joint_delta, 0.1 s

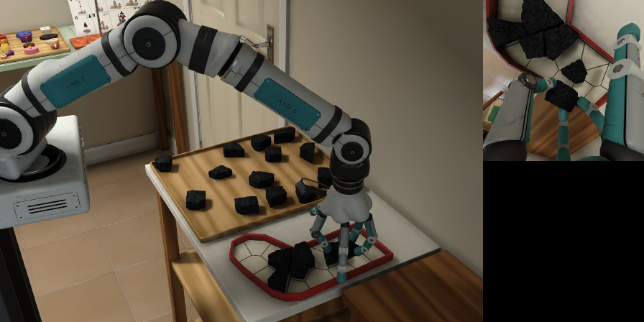R joints 25 53 72 1 55 -16, 661 -274 78, 0 1 -100, 99 -15 0, 49, tips 0 -32 147, 108 -35 133, 19 27 147, -20 27 147, -106 -34 135. Torso joints 680. Base. Camera 217 -1089 849, 23 82 -52, 96 -29 -3

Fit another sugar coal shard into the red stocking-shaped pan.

R500512499500488500485t500502499i500500499m499498499r501499500l499500500 B500500500
